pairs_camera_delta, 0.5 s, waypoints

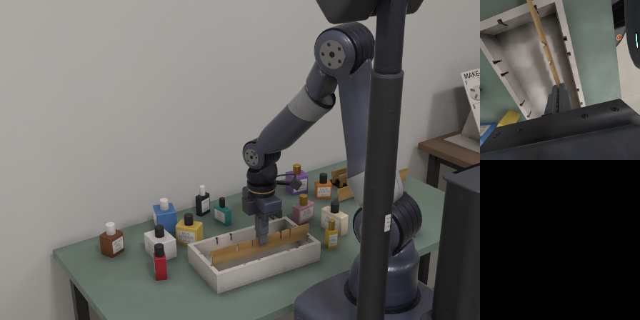R 52 189 1616, 1 92 38, 48 33 -81, 2. Base. Camera 899, -2 -92 -39

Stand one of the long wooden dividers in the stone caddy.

position x=+2 y=+12 z=+5 rotation rx=+0.1 ry=-0.3 rz=+0.6 grip=-2 | base forward=+0 left=+0 turn_left=+0.0
